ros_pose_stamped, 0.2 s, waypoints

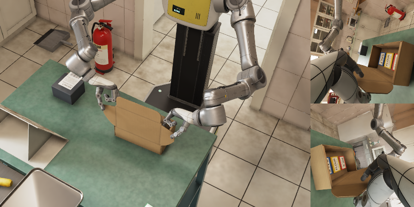R 758 -88 1014, 45 38 -81, -47 87 15, 26, tips 14 21 134, 17 80 136, 7 47 80, -11 44 71. L 757 193 1015, 45 -39 -80, 47 87 -15, 26, tips 14 -21 134, 17 -80 136, 6 -47 81, -11 -44 71. Base. Camera 1736 526 2362, -61 -25 -75, -43 90 5
right_pose: {position: {x: 0.7576, y: -0.0877, z: 1.0141}, orientation: {x: -0.213, y: 0.927, z: 0.143, w: 0.275}}
right_gripper: {position: 0.0262}
right_thumb: {thumb_x: 0.0137, thumb_y: 0.0210, thumb_z: 0.1342}
right_index: {index_x: 0.0165, index_y: 0.0801, index_z: 0.1357}
right_middle: {middle_x: 0.0068, middle_y: 0.0466, middle_z: 0.0805}
right_ring: {ring_x: -0.0108, ring_y: 0.0435, ring_z: 0.0713}
left_pose: {position: {x: 0.7571, y: 0.1931, z: 1.0153}, orientation: {x: 0.212, y: 0.926, z: -0.144, w: 0.278}}
left_gripper: {position: 0.0263}
left_thumb: {thumb_x: 0.0138, thumb_y: -0.0214, thumb_z: 0.1344}
left_index: {index_x: 0.0165, index_y: -0.0805, index_z: 0.1359}
left_middle: {middle_x: 0.0065, middle_y: -0.0473, middle_z: 0.0807}
left_ring: {ring_x: -0.0110, ring_y: -0.0436, ring_z: 0.0713}
base: {forward: 0.0000, left: 0.0000, turn_left: 0.000}

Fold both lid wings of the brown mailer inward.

right_pose: {position: {x: 0.7526, y: -0.0852, z: 1.0142}, orientation: {x: -0.131, y: 0.945, z: 0.136, w: 0.268}}
right_gripper: {position: 0.0265}
right_thumb: {thumb_x: 0.0142, thumb_y: 0.0211, thumb_z: 0.1342}
right_index: {index_x: 0.0164, index_y: 0.0803, index_z: 0.1357}
right_middle: {middle_x: 0.0068, middle_y: 0.0472, middle_z: 0.0803}
right_ring: {ring_x: -0.0108, ring_y: 0.0435, ring_z: 0.0717}
left_pose: {position: {x: 0.7521, y: 0.1907, z: 1.0152}, orientation: {x: 0.131, y: 0.944, z: -0.134, w: 0.272}}
left_gripper: {position: 0.0264}
left_thumb: {thumb_x: 0.0140, thumb_y: -0.0219, thumb_z: 0.1343}
left_index: {index_x: 0.0165, index_y: -0.0803, index_z: 0.1359}
left_middle: {middle_x: 0.0064, middle_y: -0.0476, middle_z: 0.0812}
base: {forward: -0.0001, left: 0.0002, turn_left: 0.000}
